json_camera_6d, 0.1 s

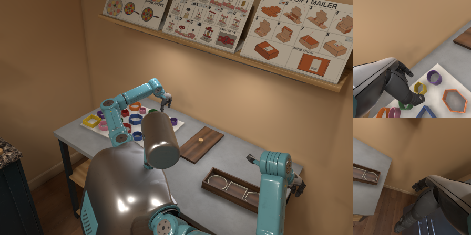R 335 254 944, -6 83 56, 89 -21 41, 96, tips 15 -12 123, 21 106 124, 4 106 125. L -67 -56 1835, -6 83 55, -50 45 -74, 39, tips 15 -10 124, 15 -83 126, 6 -44 74. Base. Camera 1110, 6 -83 -56
{"right": {"position": [0.335, 0.254, 0.944], "rotation": [-0.453, -0.524, 0.721, 0.889, -0.210, 0.406], "gripper": 0.096, "thumb": [0.015, -0.012, 0.123], "index": [0.021, 0.106, 0.124], "middle": [0.004, 0.106, 0.125]}, "left": {"position": [-0.067, -0.056, 1.835], "rotation": [0.862, 0.326, -0.388, -0.503, 0.453, -0.736], "gripper": 0.039, "thumb": [0.015, -0.010, 0.124], "index": [0.015, -0.083, 0.126], "middle": [0.006, -0.044, 0.074]}, "base": [0.000, 0.000, 0.000]}

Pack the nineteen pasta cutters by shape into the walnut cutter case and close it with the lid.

{"right": {"position": [0.335, 0.254, 0.944], "rotation": [-0.453, -0.523, 0.722, 0.889, -0.210, 0.406], "gripper": 0.096, "thumb": [0.015, -0.012, 0.123], "index": [0.021, 0.106, 0.124], "middle": [0.004, 0.106, 0.125]}, "left": {"position": [-0.081, -0.050, 1.873], "rotation": [0.875, 0.312, -0.370, -0.481, 0.467, -0.742], "gripper": 0.039, "thumb": [0.015, -0.009, 0.124], "index": [0.016, -0.083, 0.126], "middle": [0.006, -0.043, 0.074]}, "base": [0.000, 0.000, 0.000]}
